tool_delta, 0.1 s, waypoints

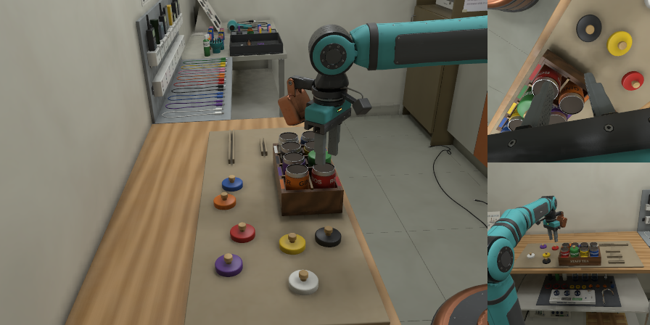R 157 432 838, 0 100 1, -64 1 -77, 42. Camera 1466, -2 47 88, 100 5 0

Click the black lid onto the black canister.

R538548557499501497500
